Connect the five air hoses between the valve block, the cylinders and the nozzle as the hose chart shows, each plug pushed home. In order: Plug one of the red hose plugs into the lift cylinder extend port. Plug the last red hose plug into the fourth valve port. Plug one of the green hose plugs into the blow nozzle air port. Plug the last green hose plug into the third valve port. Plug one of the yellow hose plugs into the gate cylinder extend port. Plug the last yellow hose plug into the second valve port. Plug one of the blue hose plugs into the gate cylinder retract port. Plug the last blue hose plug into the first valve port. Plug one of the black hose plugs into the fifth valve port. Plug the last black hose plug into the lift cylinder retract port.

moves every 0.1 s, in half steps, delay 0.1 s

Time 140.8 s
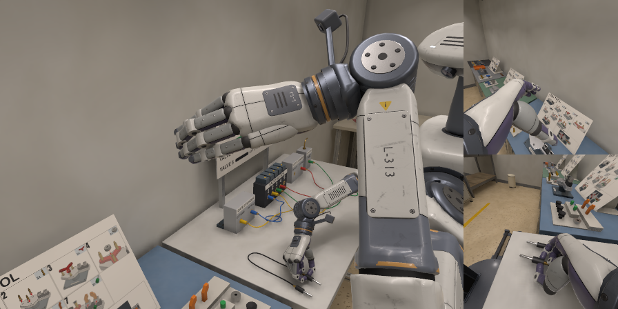C522 R556688461528590467424500436001t518534606i518558607m507544567r491540560l479539554e630626532 L496538365448567553583524551096t515512623i521394624m504394625r487393622l472396602e538575297

R509454530499560494500m500500497r500501498
R511466544497564493500t501504498i501495498m500501498l500501499
R513478555495564495500t501506497i501494497m500501498l500501499
R515486557492562497500i501493497r499501499
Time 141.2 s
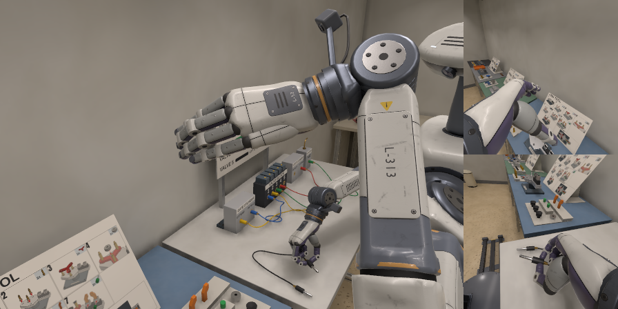C522 R558679467516589458404504472002t518534606i518558608m507544564r490540557l479541552e643621536 L496538364448567553583524551096t515512623i521394624m504394625r487393622l472396602e538575297

R516492562488562498500t500508496i501493496l500501499
R515496564486564500500t500507497i501494497r499501499
R515498564484562501500i502493496r500502499
R517500564484562501500t501508496i501492496
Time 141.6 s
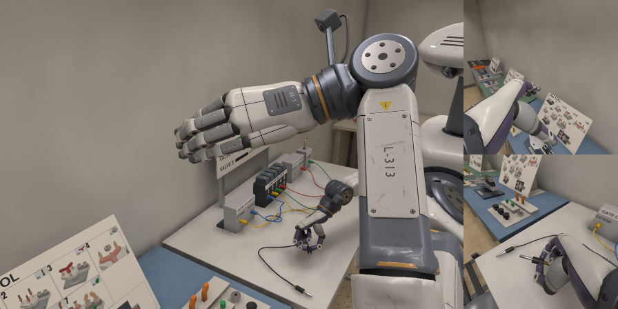C522 R560676480495585448402505517002t518534606i518558608m507545563r490541556l478542551e660619536 L496538364448567553583524551096t515512623i521394624m504394625r487393622l472396602e538575297

R517502566484562501500
R517500568486562500500t501510496i501491496
R518500574490564496500
R517502578493564493500
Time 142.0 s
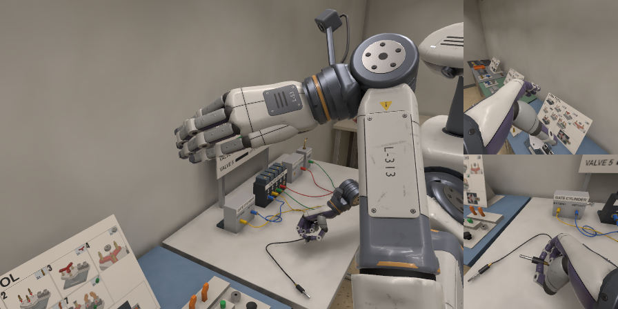C522 R563676494470579447419509558002t518534606i518557608m507545563r490543556l478542551e675619531 L496538365448567553583524551096t515512623i521394624m504394625r487393622l472396602e538575297

R518502582491564492500
R518502586491562492500e517506485
R519502592491564492500e510506490
R520502597491564494500
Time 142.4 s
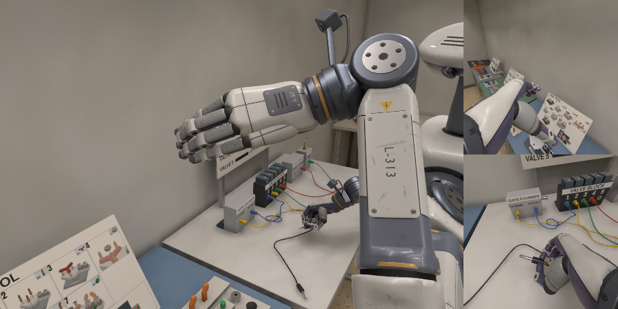C522 R566676512452578460454517587001t518535606i518558608m507545563r490543556l478542551e681621526 L496538364448567553583524551096t515512623i521394624m504394625r487393622l472396602e538575297

R521502601491562494500
R521502603490558496500
R519502605490556498500
R519502605492552499500e486510502
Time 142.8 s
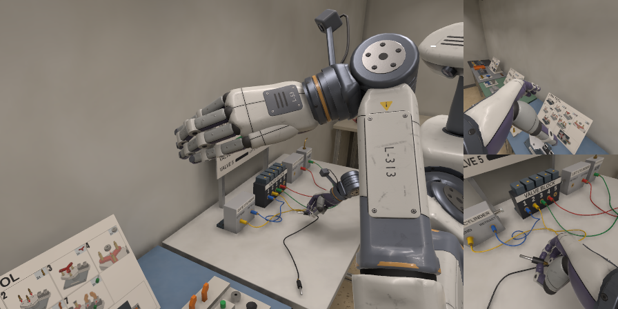C522 R570676534440578479497524597001t518535606i518558608m507545563r490543556l478542551e682623524 L496538364448567553583524551096t515512623i521394624m504394625r487393622l472396602e538575297

R519500605492548499500t502508496i502492496e483506507
R520500607494542499500t501506497i501495497e483506507
R518500607494536497500t501504498i501496498e474504510
R516500606493532491500e465502516
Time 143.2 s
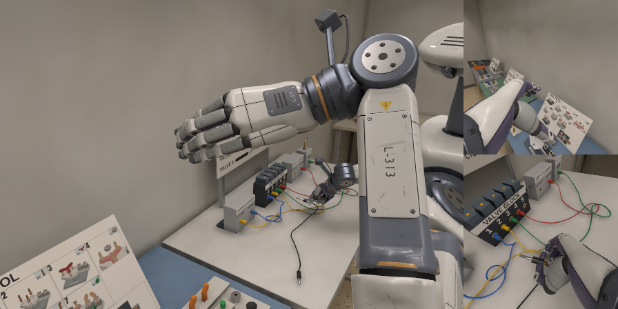C522 R574676558436577496531530590002t518534606i519558608m507545563r490543556l478542551e679625525 L496538364448567553583524551096t515512623i521394624m504394625r487393622l472396602e538575297

R514500606492526486500i501495498e454500522
R512502608491520482500m500500501
R506504609491514484500
R497510603494512487500t501506497i501494497
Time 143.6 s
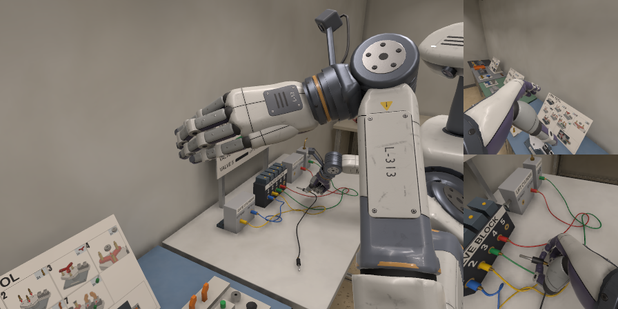C522 R577676581443582504551531580002t518534606i519558608m507545563r490543556l478542551e669625529 L496538364448567553583524551096t515512623i521394624m504394625r487393622l472396602e538575297

R482520584497508491500t501507497i501493497
R465528561499504496500t501508496i501492496m500500499
R463528538500502498500t500509496
R470522523t501510495i502491495
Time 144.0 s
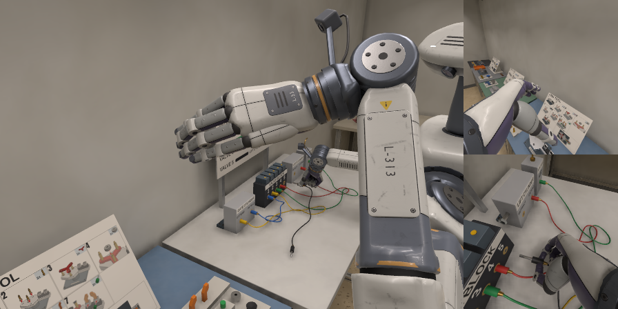C522 R574680600449586503557531576002t519534606i519558608m507545563r490543556l478542551e653626532 L496538365448567553583524551096t515512623i521394624m504394625r487393622l472396602e538575297

R482512509i502491495
Rt501507497i501494497
Rt500504498i500496498
hold
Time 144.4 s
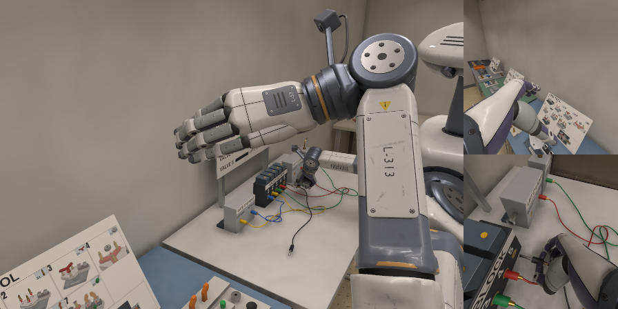C522 R570683602450586504558531576002t519534606i519558608m507545563r490543556l478542551e647628532 L496538365448567553583524551096t515512623i521394624m504394625r487393622l472396602e538575297

Rm500500501
R498500502r500500501l500500501
R495498503
R493496505502500502500
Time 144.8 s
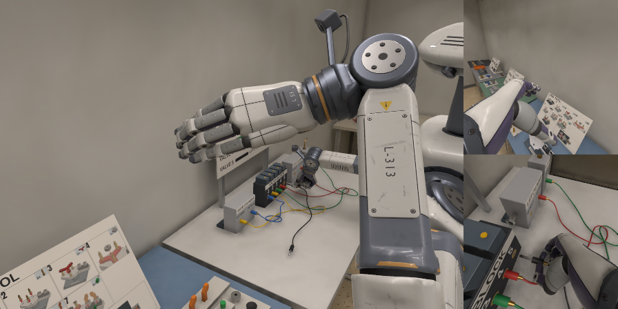C522 R570683603449586504558530576002t518534606i518558608m507545563r490543556l478542551e647628532 L496538365448567553583524551096t515512623i521394624m504394625r487393622l472396602e538575297

R491498507
R491500507
R489500506
R491500507
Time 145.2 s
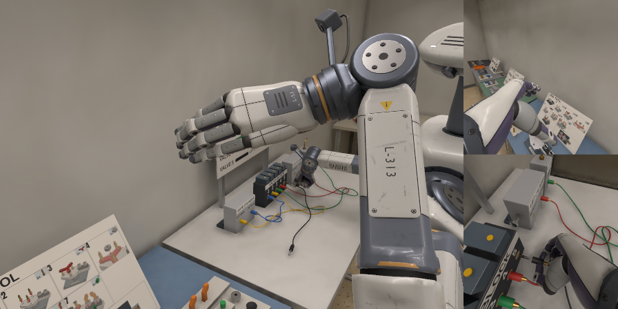C522 R568683604449586505557530576002t518534606i518558608m507545563r490543557l478542552e645628532 L496538364448567553583524551096t515512623i521394624m504394625r487393622l472396602e538575297

R489500506
R491500505
hold
hold
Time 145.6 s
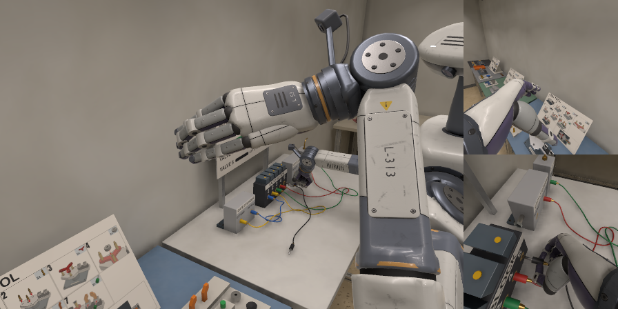C522 R566683605449586504557531576002t518534606i518558608m507545563r490543557l478542552e642627532 L496538364448567553583524551096t515512623i521394624m504394625r487393622l472396602e538575297

hold
R500500502t501506498i501495497
R497500504t501509496i501492495m500500501
R491500503t501511495i502490494
R489500504m500500499r500500499
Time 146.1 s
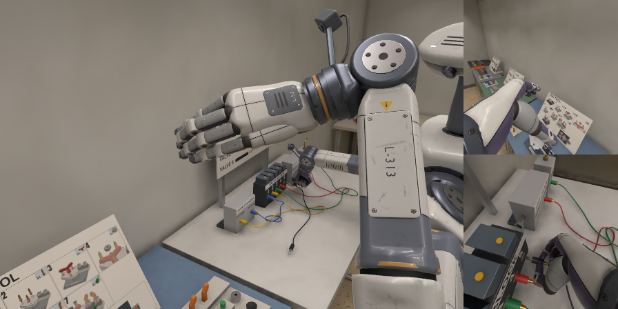C522 R565683606449586504557530576002t518534606i518557608m507545564r490543557l478542552e641627532 L496538364448567553583524551096t515512623i521394624m504394625r487393622l472396602e538575297

R487500506l501500499
R483500507t502513493i502488493
R478500508t503515492i503486492
R474500508t503518490i503484491
